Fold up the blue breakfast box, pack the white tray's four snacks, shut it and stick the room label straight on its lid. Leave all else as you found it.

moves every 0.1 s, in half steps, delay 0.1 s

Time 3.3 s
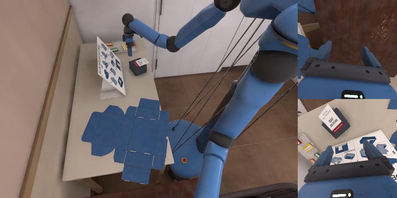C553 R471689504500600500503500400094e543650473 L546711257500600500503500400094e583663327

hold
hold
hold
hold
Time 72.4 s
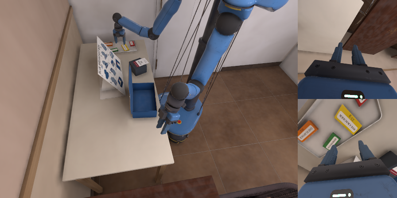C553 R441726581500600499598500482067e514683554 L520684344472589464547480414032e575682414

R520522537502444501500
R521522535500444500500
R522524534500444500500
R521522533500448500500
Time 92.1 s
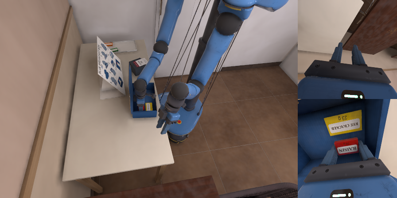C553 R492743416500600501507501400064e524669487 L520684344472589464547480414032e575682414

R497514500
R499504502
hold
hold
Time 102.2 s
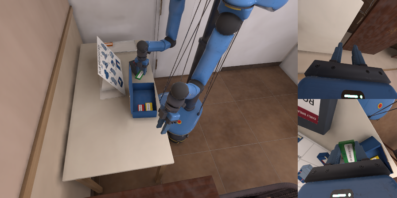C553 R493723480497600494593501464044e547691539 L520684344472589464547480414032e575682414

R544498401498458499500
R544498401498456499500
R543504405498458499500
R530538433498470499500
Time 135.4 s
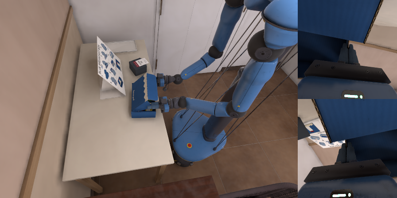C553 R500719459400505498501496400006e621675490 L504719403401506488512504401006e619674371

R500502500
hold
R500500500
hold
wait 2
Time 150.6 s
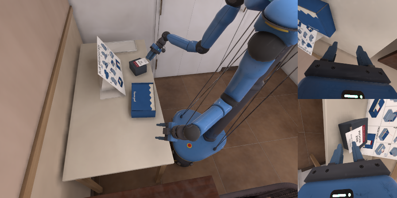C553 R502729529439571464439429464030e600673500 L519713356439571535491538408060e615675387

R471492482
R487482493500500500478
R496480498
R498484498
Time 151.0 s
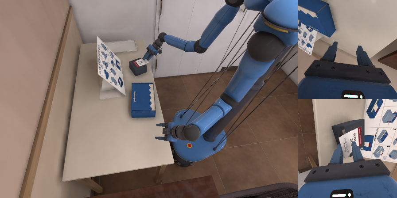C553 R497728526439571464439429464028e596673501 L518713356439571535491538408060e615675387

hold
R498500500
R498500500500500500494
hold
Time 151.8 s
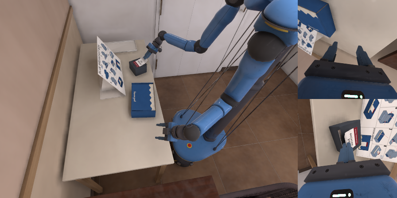C553 R496723525439571464439429464000e596673501 L519713356439571535491538408060e615675387

R494438496
R498430498
R500428500
R502454502
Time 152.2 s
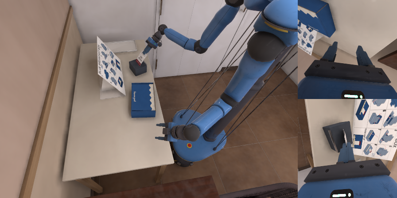C553 R495709525439571464439429464000e596673500 L518713356439571535491538408060e615675387

hold
hold
hold
R499500458500506502500 L500500500
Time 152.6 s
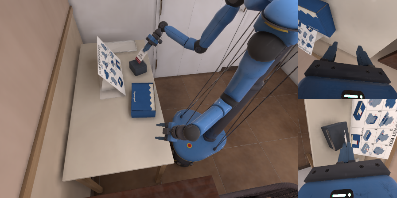C553 R495705525439571464439429464000e596673501 L518713356439571535491538408060e615675387

R501498418500512502500
R504498402500516502500
R504498404500516504500
R504500406498514504500
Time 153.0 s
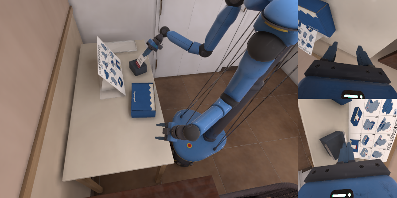C553 R496705508435570470437429469000e604675493 L518713356439571535491538408060e615675387

R502500406498514504500
R502500406498514504500
R504500406498514502500
R504498406498514502500
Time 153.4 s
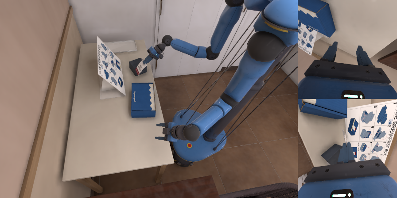C553 R496705487431568476436427477000e614676487 L518713356439571535491538408060e615675387

R504498406500514504500
R504500406500516504500
R502500406498516502500
R502498408498514502500
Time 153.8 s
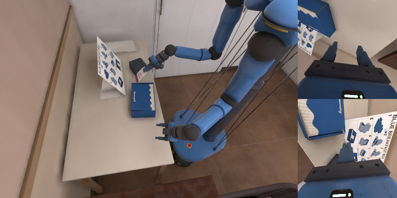C553 R497705466427567485435425485000e618675488 L518713356439571535491538408060e615675387

R504498408498514504500
R504500406498514504500
R503504410498514502500
R502524426498512502500
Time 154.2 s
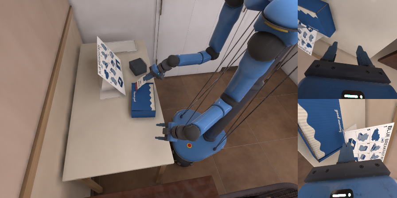C553 R497705446424565492436424493000e614676487 L518713356439571535491538408060e615675387

R502544446498508502500
R508544473500504502500
R515532493500502502500
R520526504500500504500
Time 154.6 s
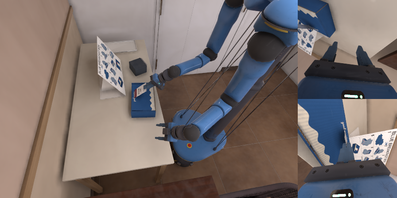C553 R499713436423563497437423496000e610675483 L518713356439571535491538408060e615675387

R520524504
R518524501498500504500
R514526501500500504500
R512528501500500504500
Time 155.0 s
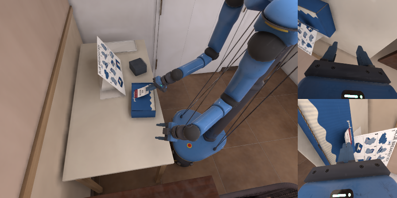C553 R503719436421561496439421497000e613676486 L519713356439571535491538408060e615675387

R508526501500500504500
R508526501500500504500
R506522500500500504500
R504516500
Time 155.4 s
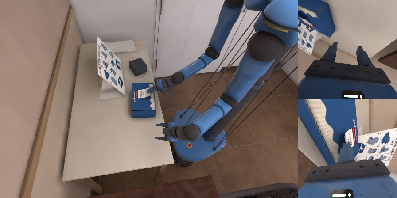C553 R504725436419559496442419497000e614676487 L518713356439571535491538408060e615675387

R502508500500500502514
R500502500
hold
hold
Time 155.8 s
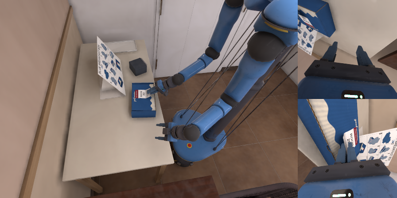C553 R505726436418557496443418497014e614676487 L518713356439571535491538408060e615675387

hold
hold
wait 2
R516484501
R530470502500500498500
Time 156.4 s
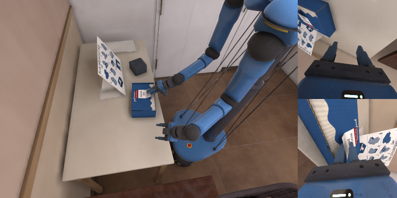C553 R505726436418557496443418497014e614676487 L518713356439571535491538408060e615675387

R530466502500500494500
R520466502501500486500
R492476499502500478500
R462488497502500472500
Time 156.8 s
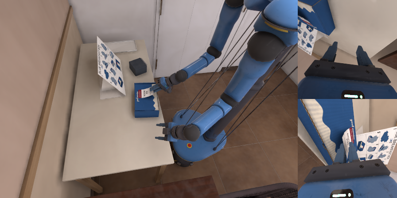C553 R510720437422562496438421497014e618675490 L519713356439571535491538408060e615675387

R448496496500500470500
R444498495500500470500
R436508497502500476500
R426518496501500484500
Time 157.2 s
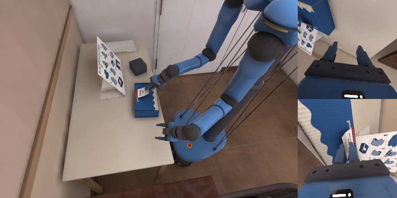C553 R500718436437577497423437496014e605675481 L518713356439571535491538408060e615675387

R422528498
R426532498
R454536498500500500500
R484534499
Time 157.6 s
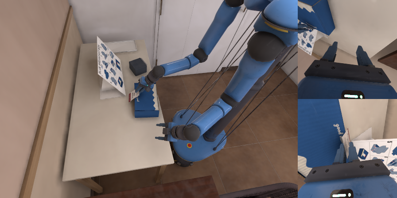C553 R484724436443582497418443496014e588671474 L518713356439571535491538408060e615675387

R500522500
R504510500
R504494500
R510482501
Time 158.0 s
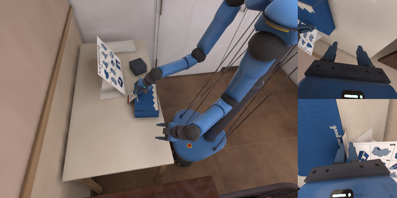C553 R481727435442581497419442496013e586669473 L519713356439571535491538408060e615675387

R540482501
R568494504
R552514502
R518528501
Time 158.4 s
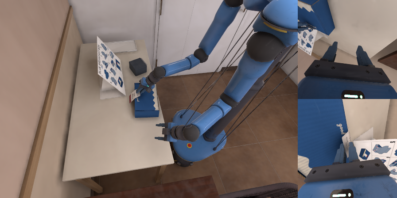C553 R489725436443582497418443496014e593672475 L518713356439571535491538408060e615675387

R500524500
R496508500
R498494500
R506480500
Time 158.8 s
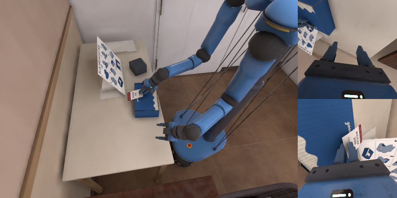C553 R492727436442582497419442496014e595673476 L519713356439571535491538408060e615675387

R538480503
R568494504
R550514502
R516528501
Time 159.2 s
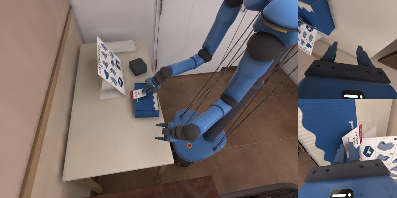C553 R499725436443582497418443496014e601674479 L518713356439571535491538408060e615675387

R500524500
R496508500
R498494500
R500480500
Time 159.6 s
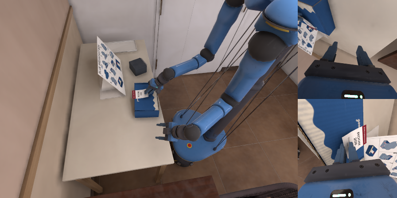C553 R502728436442582497419442496014e603674480 L519713356439571535491538408060e615675387

R500478500
hold
hold
hold
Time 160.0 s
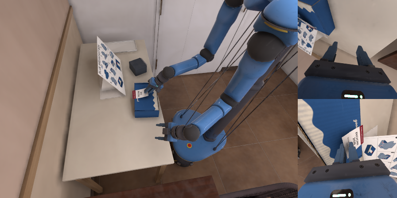C553 R501725436443582497418443496014e603675480 L518713356439571535491538408060e615675387

hold
R504466520500500500540
R510434547500500500540
R520442574500500500540
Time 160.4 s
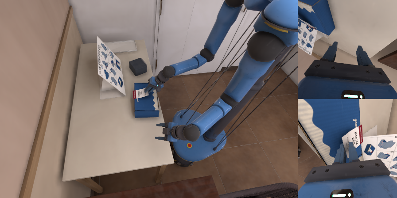C553 R502722438443582497418442496014e604675481 L518713356439571535491538408060e615675387

R524464594500500500540
R526474602500500500540
R526476604500500500540
R526476602
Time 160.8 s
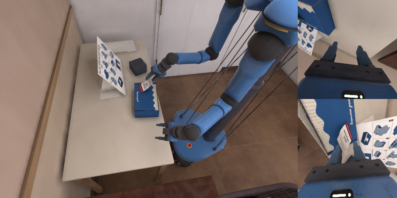C553 R507712457443582497418442496044e614676487 L519713356439571535491538408060e615675387

R524476602
R524476602
R524476594
R515486559
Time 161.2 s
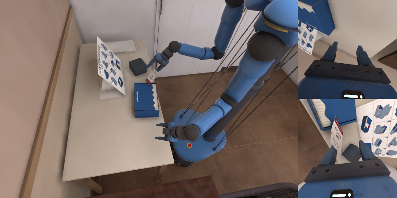C553 R512706479443582496418442496070e624675488 L518713356439571535491538408060e615675387

hold
hold
hold
R500500500
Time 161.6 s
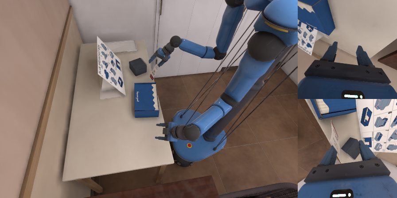C553 R514705487443582497418442496070e626675487 L518713356439571535491538408060e615675387

hold
hold
hold
hold
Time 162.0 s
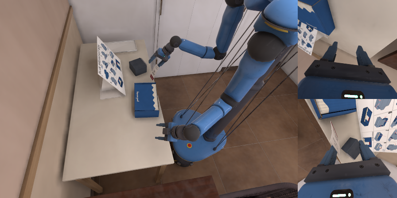C553 R514705487443582497418442496070e626675487 L518713356439571535491538408060e615675387

hold
R500482500500500500460 L488482525492512497460
R500464496502500500460 L478466552485524493460
R494458477504504504460 L468482574481536488460
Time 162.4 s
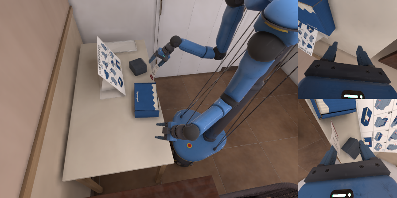C553 R514703487443582497418443496070e625675487 L517712358441572536488536407060e615675386

R490464453505508506460 L461508587477544486460
R487484435509510509460 L458520591475546486464
R484504424513510513463 L458520591475546484500
R484514420513510513500 L458520591475548484500
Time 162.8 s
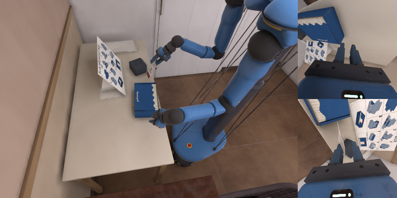C553 R512696478439579504421439497030e623675489 L509711376459583537463522410020e608676380

R484514420511510513500 L459520589475548486500
R484514422511510513500 L459518589475546486500
R486514423511510513500 L459516587475546486500
R486514421511512513500 L459516587475546484500
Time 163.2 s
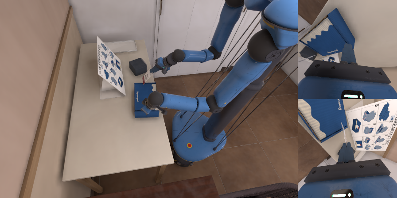C553 R509700460432572517427432497000e617676488 L500716396482594530435512425000e589674379

R486514421511512511500 L461516581477542486500
R486512421511510511500 L476508548487526493500
R488510427511510511500 L495502516496510498500
R494506453507506509500
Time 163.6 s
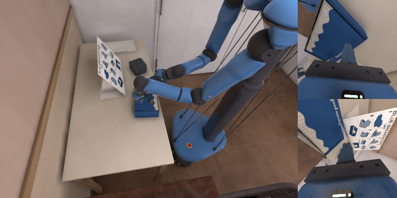C553 R506703443428563529433425496000e607675479 L492719412499599517417509445000e571668387

hold
hold
hold
hold
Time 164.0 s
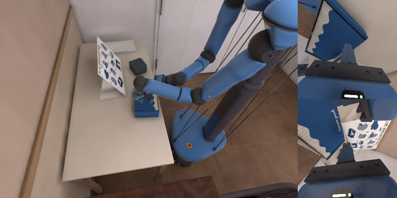C553 R505703437426559533436423496000e603674475 L493719412499598517416509446000e571668387

hold
L498500496
L498500496
hold
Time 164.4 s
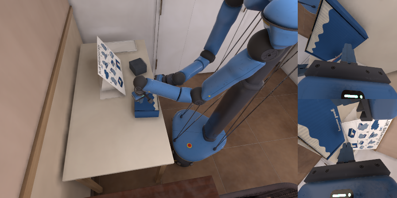C553 R505704437426559533436423496000e603674475 L492719412499598517416509446000e571668387

L500500500
hold
hold
R496514500492492499500
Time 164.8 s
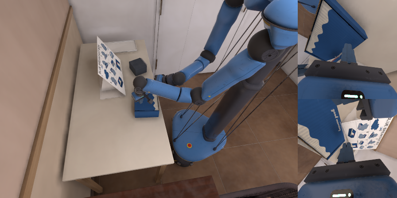C553 R505704437426559533436423496000e603674475 L492719412499598517416509446000e571668386

R492530497486484499500
R496532500
R502528502
R508528501
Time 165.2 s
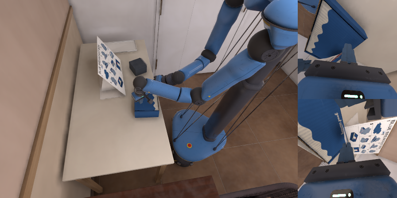C553 R504709437425561524436423496000e606675478 L492719412499598517416509446000e571668386

R514528499500498502500
R518526499500498504500
R520524502500500506500
R516524501
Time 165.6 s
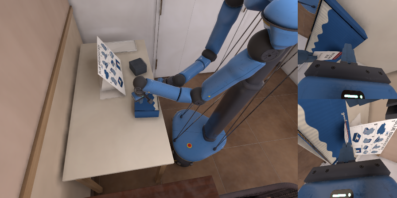C553 R506715437424560524437422496000e608675480 L492719412499598517416509446000e571668386

R514526503500500504500
R512528501500500504500
R510528501500500504500
R508526501500500504500
